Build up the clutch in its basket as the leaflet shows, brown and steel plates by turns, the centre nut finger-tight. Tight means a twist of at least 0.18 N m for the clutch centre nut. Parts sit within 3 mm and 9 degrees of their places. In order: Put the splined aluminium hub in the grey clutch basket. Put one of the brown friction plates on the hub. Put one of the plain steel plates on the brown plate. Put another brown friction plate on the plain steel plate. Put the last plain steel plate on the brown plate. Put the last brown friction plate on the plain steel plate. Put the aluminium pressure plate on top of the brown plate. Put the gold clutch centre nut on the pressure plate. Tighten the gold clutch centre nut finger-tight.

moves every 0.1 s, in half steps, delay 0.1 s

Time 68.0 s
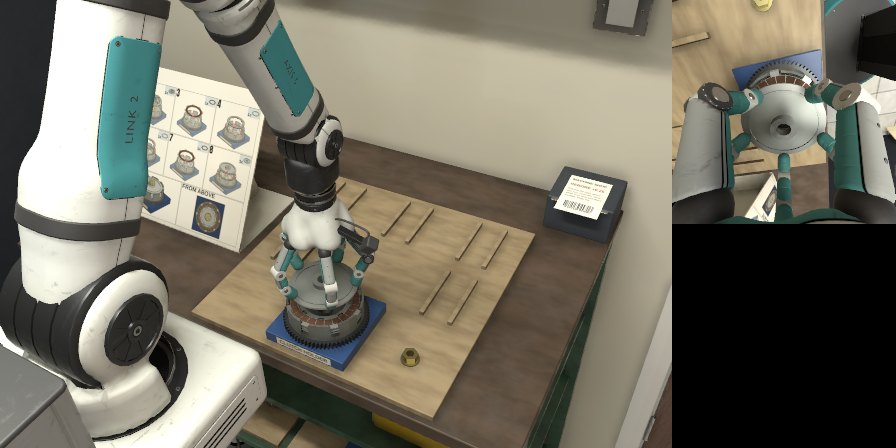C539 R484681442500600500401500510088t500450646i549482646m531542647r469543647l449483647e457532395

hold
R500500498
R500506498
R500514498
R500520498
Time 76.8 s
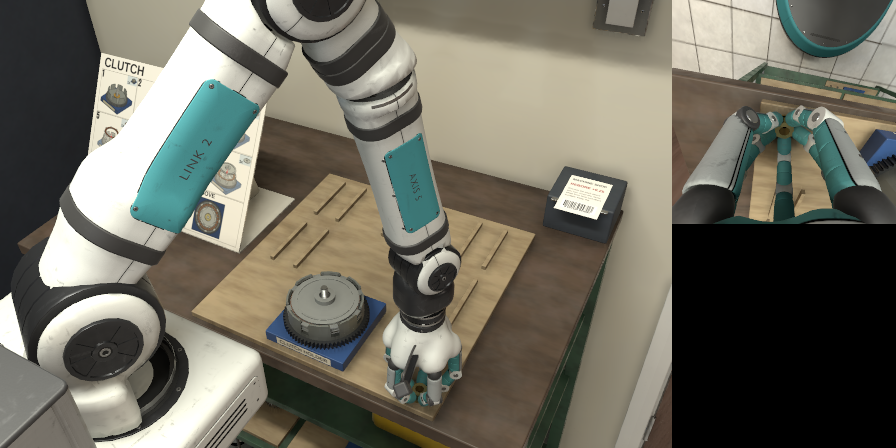C539 R519704406500600500471500596018t500484647i516495646m511514647r490515647l484495647e489546389

R498448498500482498500
R496444499500472500500
R495448503500466500500
R493456507500464500500
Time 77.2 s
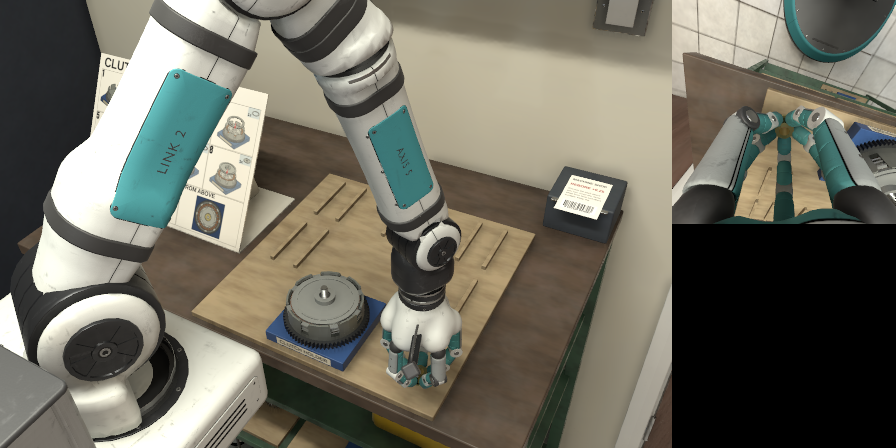C539 R519693406500600500457500590018t500484647i516495646m511514647r490515647l484495647e482539385

R488462510500462500500
R484466514500462500500m486486489l518507489
R481472517500462500500
R479478519500464500500
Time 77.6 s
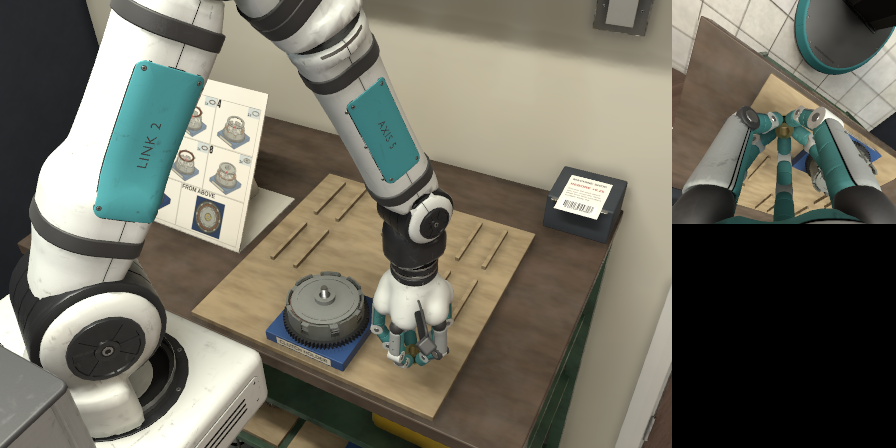C539 R516686409501600500433501574018t500484646i516495646m511514647r490515647l484495647e474534383

R479484521500464502500
R479488521500462502500
R477492521500462500500
R477494521502464500500
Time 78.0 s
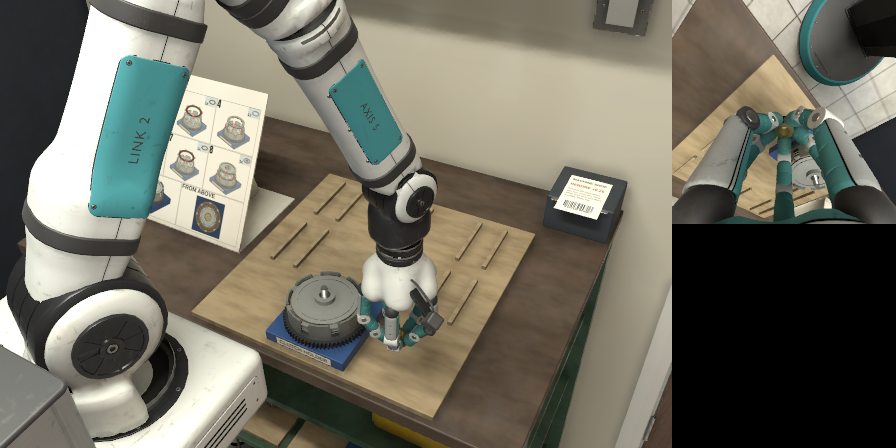C539 R511682414500600500415500552018t500484646i516495646m510514647r490515647l484495647e470532383

R476496523502464500500
R477496521500464500500
R477496521500464500500
R477496521502462500500
